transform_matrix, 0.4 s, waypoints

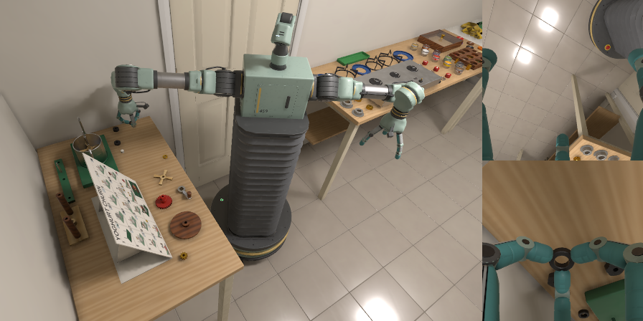R -80 -677 60, 0 -1 -100, 87 -49 1, 21, tips 0 -20 132, 16 9 132, -16 9 132. L 241 441 287, 1 0 -100, 0 -100 0, 142, tips 0 82 147, 71 -41 147, -71 -41 147. Base. Camera 1122 -224 1113, -68 7 -73, 3 100 7
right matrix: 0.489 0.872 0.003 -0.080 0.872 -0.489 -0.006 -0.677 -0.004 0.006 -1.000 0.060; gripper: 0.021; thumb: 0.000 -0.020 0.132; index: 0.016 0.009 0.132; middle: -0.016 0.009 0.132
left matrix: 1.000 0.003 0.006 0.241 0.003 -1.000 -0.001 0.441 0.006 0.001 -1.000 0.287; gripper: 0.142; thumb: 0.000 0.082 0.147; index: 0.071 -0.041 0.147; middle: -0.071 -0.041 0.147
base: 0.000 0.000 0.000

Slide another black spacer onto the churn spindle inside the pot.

right matrix: 0.478 0.878 0.001 0.031 0.878 -0.478 0.002 -0.753 0.002 0.000 -1.000 0.176; gripper: 0.007; thumb: 0.000 -0.017 0.130; index: 0.010 0.005 0.128; middle: -0.010 0.005 0.128
left matrix: 1.000 0.003 0.005 0.241 0.003 -1.000 0.000 0.441 0.005 0.000 -1.000 0.286
